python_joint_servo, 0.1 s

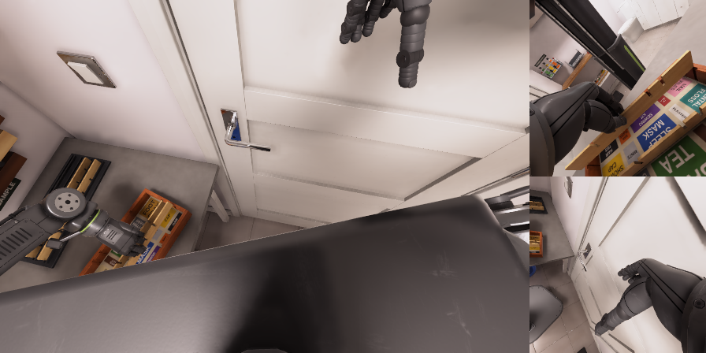R joints 7 136 40 135 135 -69 55, 289 -160 570, -25 -3 -97, 96 9 -25, 81, tips 13 -10 103, 18 89 104, 3 90 105, -11 90 102, -24 88 86. L joints 5 67 -42 101 99 -78 -120, 252 306 88, -5 -9 -99, 68 73 -10, 0, tips 13 -35 104, 19 -46 105, 5 -44 105, -9 -36 47, -18 -35 43. Torso joints 881. Base. Head -12 66. Camera 110 -11 728, 40 -8 -91, -20 -98 0
right.servo_j([0.128, 2.369, 0.695, 2.359, 2.348, -1.205, 0.952])
right.gripper.move(0.081)
right.move_thumb(0.013, -0.010, 0.103)
right.move_index(0.018, 0.089, 0.104)
right.move_middle(0.003, 0.090, 0.105)
right.move_ring(-0.011, 0.090, 0.102)
right.move_little(-0.024, 0.088, 0.086)
left.servo_j([0.088, 1.162, -0.733, 1.758, 1.727, -1.353, -2.092])
left.gripper.move(0.000)
left.move_thumb(0.013, -0.035, 0.104)
left.move_index(0.019, -0.046, 0.105)
left.move_middle(0.005, -0.044, 0.105)
left.move_ring(-0.009, -0.036, 0.047)
left.move_little(-0.018, -0.035, 0.043)
torso.move(0.881)
base.move(0.000, 0.000, 0.000)
head.move(-0.202, 1.151)

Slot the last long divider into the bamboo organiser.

right.servo_j([0.128, 2.369, 0.694, 2.361, 2.346, -1.202, 0.953])
left.servo_j([0.130, 1.152, -0.795, 1.736, 1.714, -1.342, -2.106])
left.move_thumb(0.013, -0.063, 0.088)
left.move_index(0.015, -0.029, 0.097)
left.move_middle(0.004, -0.032, 0.097)
left.move_ring(-0.009, -0.035, 0.047)
torso.move(0.882)
head.move(-0.202, 1.150)
